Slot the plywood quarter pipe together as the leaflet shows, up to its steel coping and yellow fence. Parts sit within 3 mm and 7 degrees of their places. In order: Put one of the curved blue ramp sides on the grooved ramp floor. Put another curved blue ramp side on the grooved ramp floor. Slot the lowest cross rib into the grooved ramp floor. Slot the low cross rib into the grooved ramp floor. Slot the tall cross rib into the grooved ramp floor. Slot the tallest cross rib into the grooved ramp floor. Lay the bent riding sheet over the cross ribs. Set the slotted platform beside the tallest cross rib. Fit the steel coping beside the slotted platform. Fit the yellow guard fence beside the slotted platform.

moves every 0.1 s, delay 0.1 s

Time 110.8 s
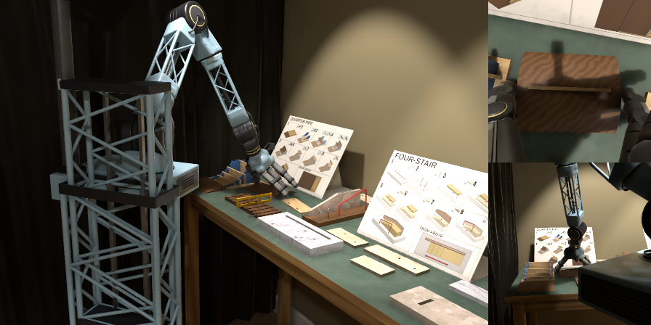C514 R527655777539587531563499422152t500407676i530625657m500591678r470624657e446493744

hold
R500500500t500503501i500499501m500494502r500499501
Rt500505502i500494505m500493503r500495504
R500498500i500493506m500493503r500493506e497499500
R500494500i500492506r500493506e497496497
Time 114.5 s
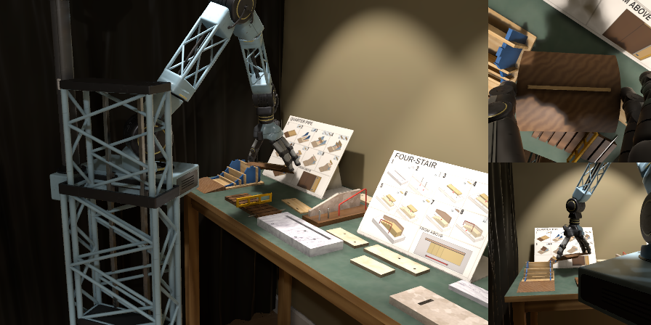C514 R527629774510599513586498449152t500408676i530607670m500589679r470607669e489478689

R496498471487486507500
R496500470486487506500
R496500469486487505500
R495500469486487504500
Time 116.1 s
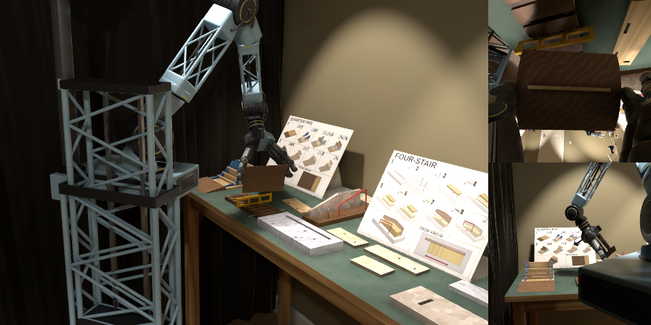C514 R518628723517581444597497526152t500408676i530607670m500589679r470607669e490480693

R496511480487487495500
R496516488488488494500t500505502m500495501
R498517494490490495500
R499514498493492496500
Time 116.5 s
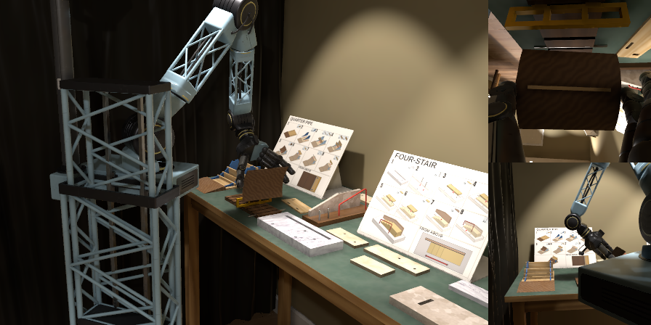C514 R517632714533568435590497543152t500408676i530607670m500589678r470607670e491484701

R499509499496495498500
hold
hold
hold
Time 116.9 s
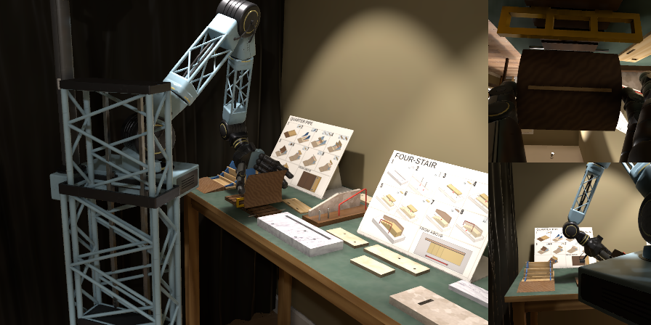C514 R517636713541563433586497550152t500409676i530607670m500590678r470607670e493489708

hold
hold
R499503501498500499500
R498506502497500499500
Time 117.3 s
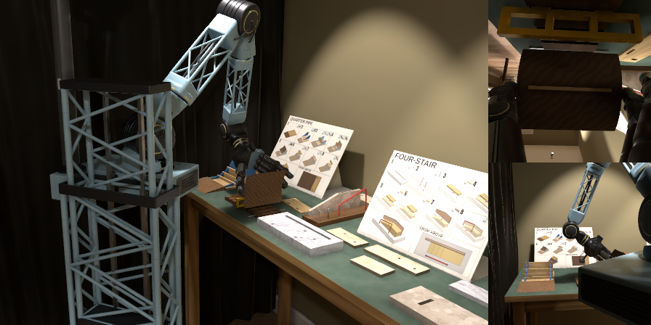C514 R517636713541563433586497550152t500409676i530607670m500590678r470607670e493489708

R497509503496499499500
R497510502496499498500e508516514
R498510501t500503501m500493503
R500508501
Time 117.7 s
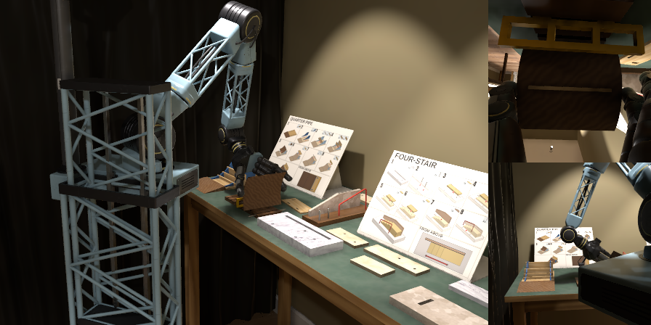C514 R515640714542558431586498551152t500409676i530607670m500590678r470607670e495494714

R501505500499500499500
R500504501498500499500
R500503502497500498500
R499502502496500498500
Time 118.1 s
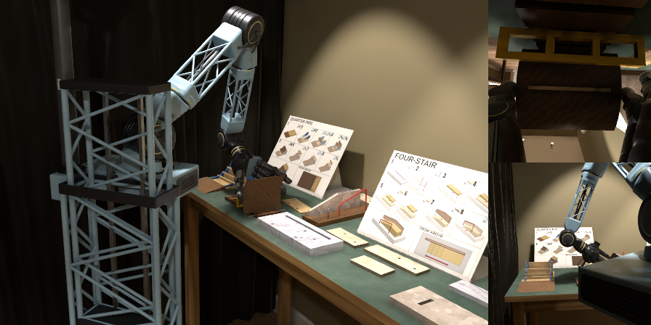C514 R515642714543556429586498551152t500409676i530607670m500590678r470607670e497498716

R498501503495500497500
R498501503495500497500
R498501503495500497500
R499501502495500497500
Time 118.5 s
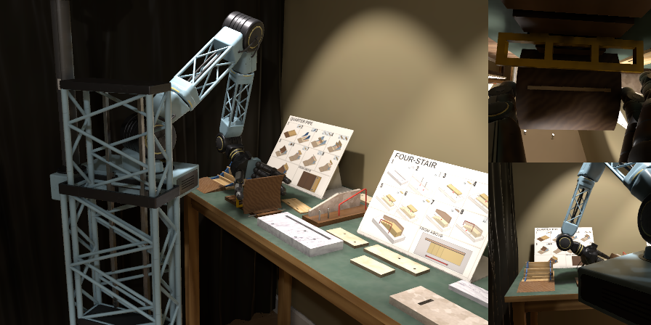C514 R515643715545550426586498551152t500408676i530607670m500590678r470607670e497502722

R499501502496500498500
R499501502497500498500
R499500501498500499500
hold
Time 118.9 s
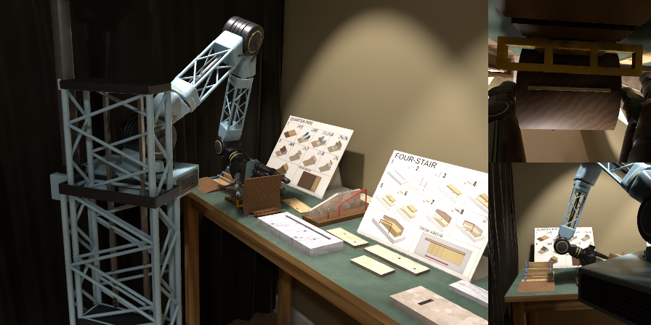C514 R515643716546544423586498551152t500408676i530607670m500590678r470607670e497506726

hold
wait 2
R500501500
R500502500
hold
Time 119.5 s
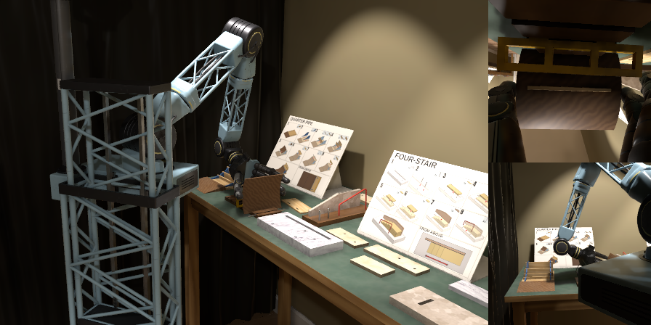C514 R514644716546544423586499551152t500408676i530607670m500590678r470607670e497506727

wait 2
Rt500502501m500496501
Rt500494496i500504497m500505497r500503497
Rt500484490i500508493m500518490r500508494
Rt500477485i500508493m500525486r500511492
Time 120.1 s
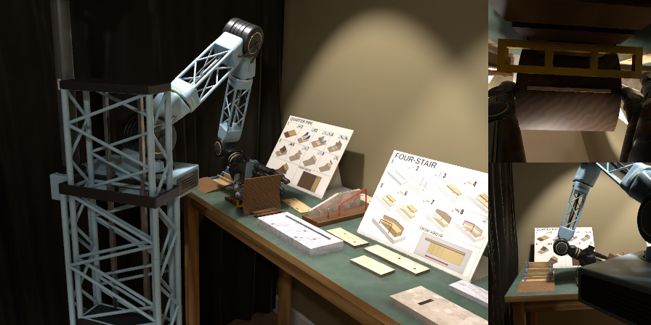C514 R514644716546544423586499551152t500407675i530607670m500590678r470607669e497506727

Rt500481487i500509492m500520488r500509493
Rt500484488m500515490
Rt500490492m500508494
Rt500494494
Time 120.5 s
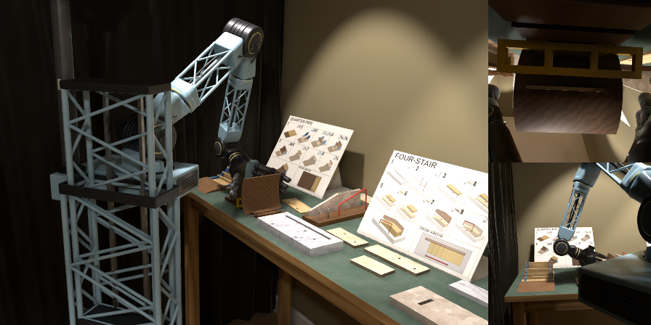C514 R514644716546544423586499551152t500387662i530617661m500614664r470618661e497507727

hold
R500499500501500501500
R500497499503500502500
R500493499507500503500
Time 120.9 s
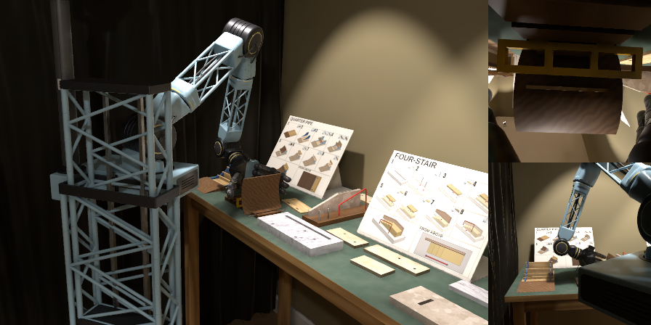C514 R514644716546544423586499551152t500381656i530618660m500619661r470618661e497506727

R500489499511500506500e497470467
R500485498514500508500e495462456
R500483497516500510500e491458449
R500483497518501510500e486457446
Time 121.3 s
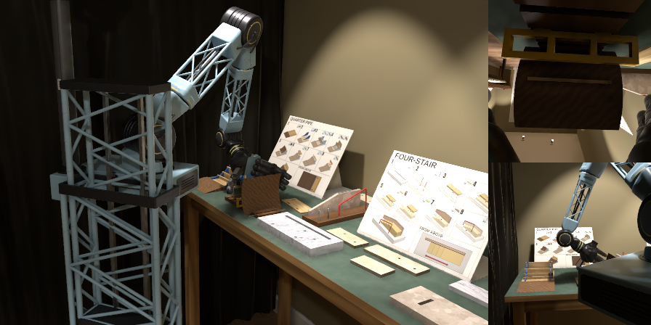C514 R514640716543557430586498551152t500381656i530618660m500619660r470618661e495495715

R500483498518501510500e482460445
R501484498518501510500e480464446
R501486497518500511500
R501489497518500511500
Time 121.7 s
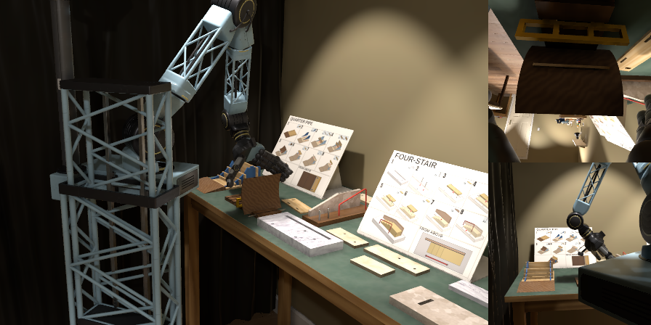C514 R514633716533578447586498551152t500381656i530618660m500619660r470618660e488479694

R501493496518501511500
R501497496518501511500
R502500495518501511500e478484469
R502501495518501511500e477486476
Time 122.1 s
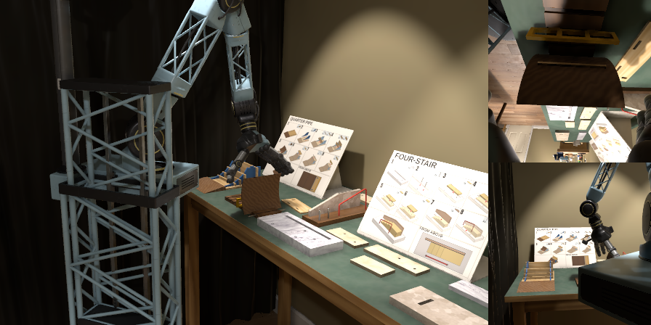C514 R515630715521592468586498550152t500381656i530618660m500619660r470618660e479470676

R501501497519500511500e482489477
R501501496518500510500e490493475
R503501495517501510500e498497474
R502501497516501510500e505500472
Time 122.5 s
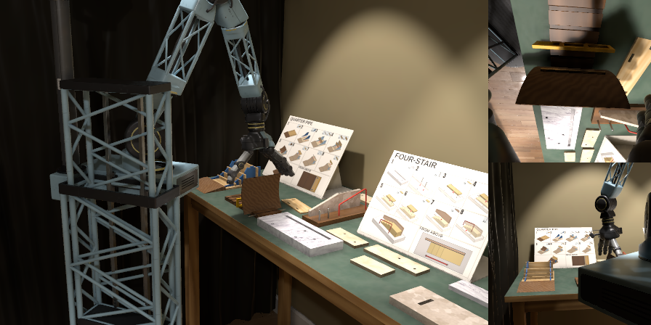C514 R515630714508599492586497550152t500381656i530618660m500619660r470618660e472465667

R502501497516501509500e510503470
R502502496516500509500e514506468
R502502497515500509500e517509465
R502502498515500509500e520512463
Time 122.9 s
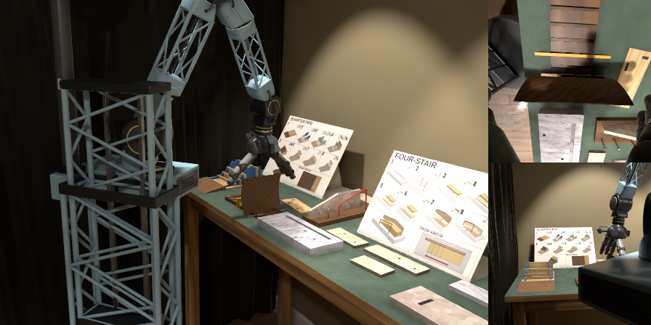C514 R516630712496599513587497549152t500381656i530618660m500619660r470618660e474466655

R501502497516500510500e523514460
R502502496518501510500e525518456
R502503496518501511500e528524451
R502504497519500511500e532531445
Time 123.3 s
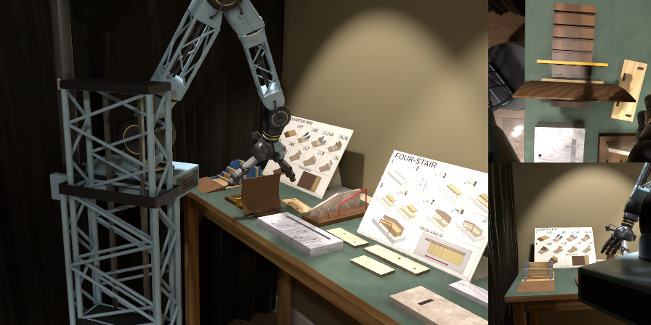C514 R517631711484593534587497549152t500381656i530618660m500619660r470618660e482471640

R502506498519500511500e533535447
R502509497519500511500e533538454
R501511497519500511500e532540462
R501512498518501511500e532540468
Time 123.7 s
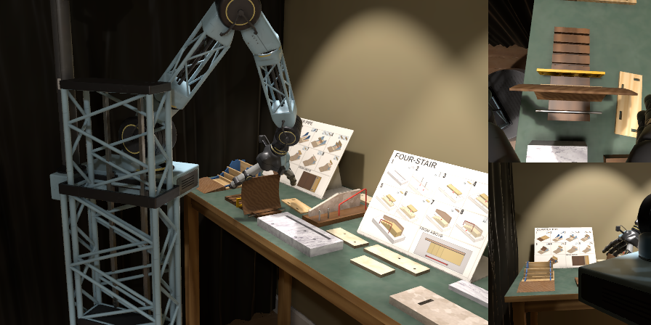C514 R517633710471578556587497549152t500381656i530618660m500619660r470618660e495484621

R502512498518501511500e532540474
R502513498518500510500e532541480
R502513498517500510500t500503503i500497502m500497501r500497501e530541485
R501512498516501510500t500506506i500493504m500492503r500493503e527540488
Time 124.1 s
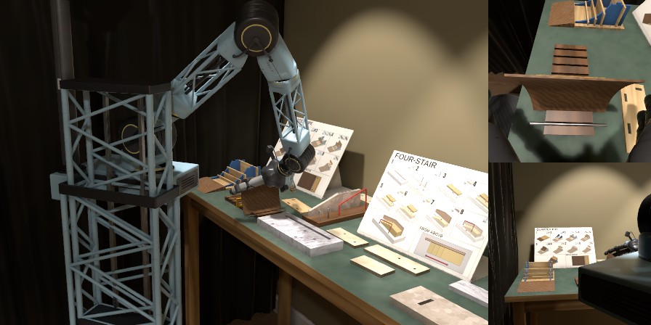C514 R518638709462557573588497548152t500381656i530618660m500619660r470618660e507500610

R501510498514501508500t500509509i500489507m500490506r500490506e523536490
R501507498510500506500t500502502i500499500m500501500r500499500
R501504499506500504500t500504503i500498501m500499501r500498502
R499502500t500504503i500496503m500497502r500497502
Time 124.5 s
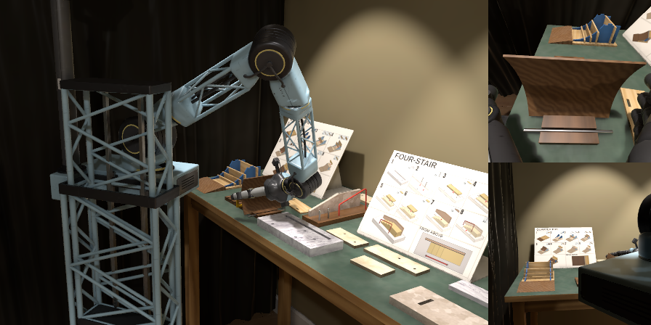C514 R518642708456537582588498548152t500386662i530610665m500611665r470610665e517514605

Rt500506505i500496503m500497501
Rt500505504i500495503m500497501r500496503
Ri500497502m500496503r500497502
Rt500503502m500497502
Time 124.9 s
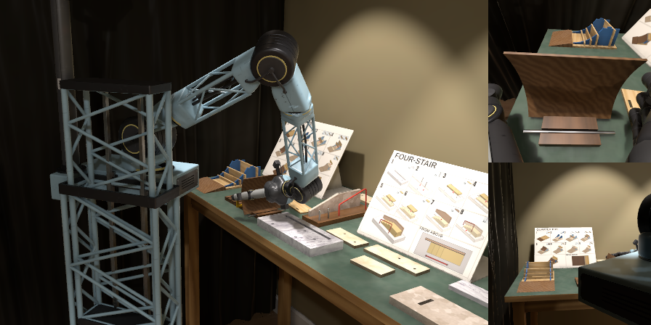C514 R518642709456534583588498547152t500391665i530608667m500609665r470608667e518517604

Rt500501500i500501500m500501500
Ri500500501m500498501r500499501
hold
R500501502t500501501i500496502m500497502r500498501
R499503506t500502502i500495503m500496503r500496503
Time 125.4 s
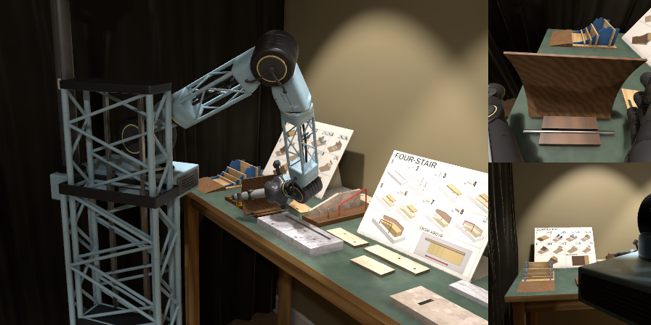C514 R518642708456534583588498547152t500393666i530606669m500606668r470606668e518517604

R497505509r500496503
R496505510t500503503m500497503
R497505509t500502501i500498501m500499500r500499500
Ri500499501r500499501
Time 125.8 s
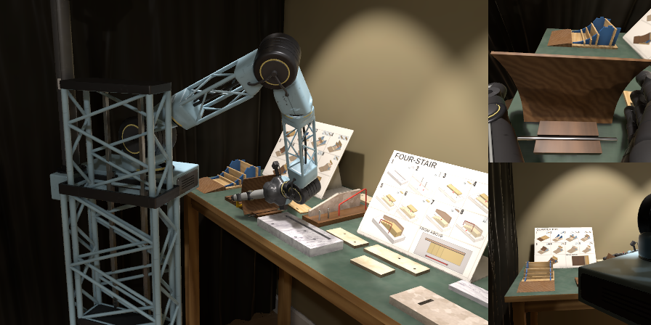C514 R517644712456534583588498547152t500395668i530602671m500603671r470602671e519519605

Rt500501500m500499500
Rm500499501
hold
hold
hold
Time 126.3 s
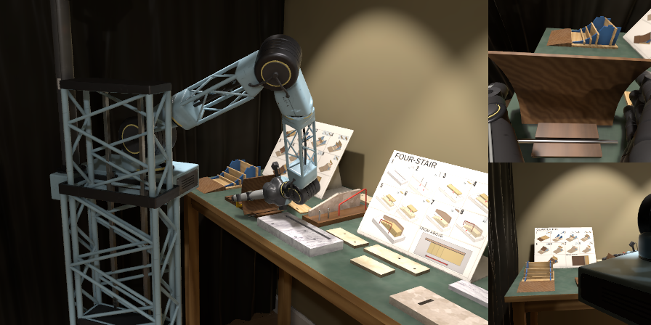C514 R517645713456534583588498547152t500396669i530601672m500601671r470601672e520520605

Rt500501501i500503498m500499501r500503499
Rt500504503i500510495m500496503r500510495
Rt500509506i500518489m500492505r500517490
Rt500511507m500490506r500515491
Rt500509505i500514490r500514489
